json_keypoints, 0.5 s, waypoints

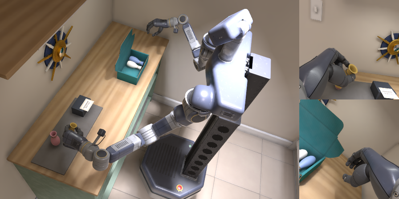R 473 -473 177, 41 9 -91, 89 18 42, 24, tips 15 27 124, 21 66 125, 4 66 126, -12 67 122, -28 69 109. L 579 400 207, 49 -70 -52, -87 -33 -37, 7, tips 16 -29 124, 16 -58 126, 7 -45 63, -10 -42 56, -22 -42 51. Base. Camera 192 903 1234, 8 -62 -78, -94 -31 14
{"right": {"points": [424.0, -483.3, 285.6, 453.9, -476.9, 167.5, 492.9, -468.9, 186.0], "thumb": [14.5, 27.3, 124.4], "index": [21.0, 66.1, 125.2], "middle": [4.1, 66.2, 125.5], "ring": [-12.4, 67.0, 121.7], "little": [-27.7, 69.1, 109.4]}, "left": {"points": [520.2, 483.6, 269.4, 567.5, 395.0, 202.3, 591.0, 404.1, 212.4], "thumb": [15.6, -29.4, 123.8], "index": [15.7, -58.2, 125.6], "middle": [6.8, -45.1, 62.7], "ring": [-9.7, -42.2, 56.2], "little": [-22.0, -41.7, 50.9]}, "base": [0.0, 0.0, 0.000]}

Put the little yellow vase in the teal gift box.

{"right": {"points": [423.9, -483.7, 285.4, 453.8, -477.3, 167.3, 492.8, -469.3, 185.8], "thumb": [14.6, 27.0, 124.4], "index": [21.0, 66.3, 125.2], "middle": [4.1, 66.3, 125.7], "ring": [-12.5, 66.9, 121.8], "little": [-27.6, 69.3, 109.1]}, "left": {"points": [477.1, 292.7, 276.1, 508.1, 217.3, 187.5, 525.2, 215.1, 197.6], "thumb": [18.8, -56.4, 113.8], "index": [21.0, -30.2, 112.4], "middle": [6.7, -44.6, 63.1], "ring": [-9.9, -41.5, 56.9], "little": [-21.7, -41.8, 50.7]}}
